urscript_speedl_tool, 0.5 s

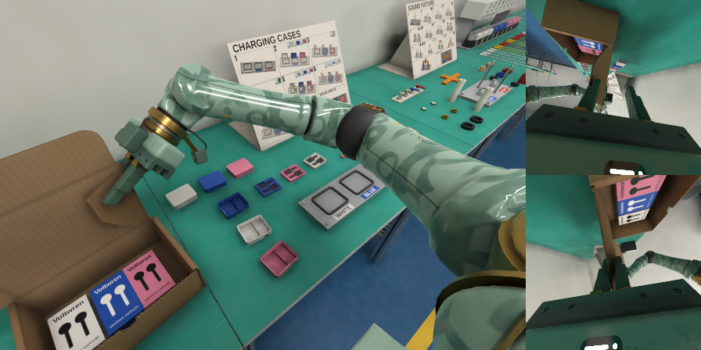R -240 295 262, -60 52 -61, 71 0 -70, 8. L -420 294 107, 61 51 60, -70 0 71, 45. Base. Camera 468, 0 69 72, 100 0 0

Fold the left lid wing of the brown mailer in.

speedl(in_tool([0.000, 0.000, 0.000, 0.00, 0.00, 0.00]), a=5) # right
rq_move(255) # right
speedl(in_tool([-0.059, -0.053, 0.104, 0.00, 0.00, 0.00]), a=5) # left
rq_move(149) # left
set_base([0.000, 0.000, 0.000])
